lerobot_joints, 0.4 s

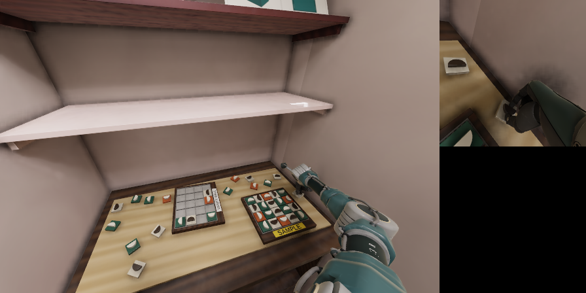R joints 3 70 -5 51 40 -59 71, 339 -791 47, 1 0 -100, -4 -100 0, 5, tips 15 32 124, 16 60 125, 7 44 71, -10 40 63, -21 39 57. Torso joints 764. Base. Camera 125 -62 691, 70 -52 -49, -60 -80 0
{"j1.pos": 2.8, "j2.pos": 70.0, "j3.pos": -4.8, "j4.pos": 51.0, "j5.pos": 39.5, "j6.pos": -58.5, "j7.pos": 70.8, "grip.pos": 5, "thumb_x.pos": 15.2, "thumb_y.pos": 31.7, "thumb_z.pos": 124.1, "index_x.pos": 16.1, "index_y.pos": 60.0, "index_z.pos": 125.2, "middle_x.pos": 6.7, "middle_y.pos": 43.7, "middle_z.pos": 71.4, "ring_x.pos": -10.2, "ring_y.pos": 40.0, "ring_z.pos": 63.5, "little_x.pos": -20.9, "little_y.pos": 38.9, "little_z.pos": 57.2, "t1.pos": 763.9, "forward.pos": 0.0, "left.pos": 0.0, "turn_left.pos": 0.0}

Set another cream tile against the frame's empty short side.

{"j1.pos": -4.8, "j2.pos": 75.4, "j3.pos": -2.1, "j4.pos": 66.2, "j5.pos": 43.6, "j6.pos": -62.3, "j7.pos": 73.4, "grip.pos": 0, "thumb_x.pos": 16.0, "thumb_y.pos": 42.1, "thumb_z.pos": 121.2, "index_x.pos": 17.4, "index_y.pos": 51.0, "index_z.pos": 122.6, "middle_x.pos": 6.7, "middle_y.pos": 43.8, "middle_z.pos": 66.7, "ring_x.pos": -10.1, "ring_y.pos": 40.0, "ring_z.pos": 58.8, "little_x.pos": -20.8, "little_y.pos": 39.5, "little_z.pos": 53.5, "t1.pos": 763.6, "forward.pos": 0.0, "left.pos": 0.0, "turn_left.pos": 0.0}
